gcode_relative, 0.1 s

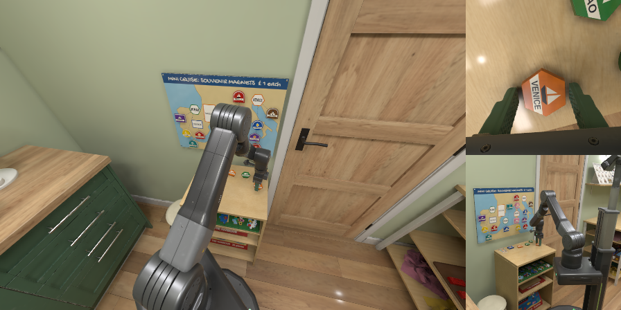R 253 -553 16, 0 0 -100, 43 -90 0, 57. Base. Head -40 40. Camera -104 -58 742, 59 -49 -64, -64 -77 0

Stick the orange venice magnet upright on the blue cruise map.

G91 G1 X-0.4 Y-0.1 Z-0.2 A0.0 B0.0 C0.0 S16.6
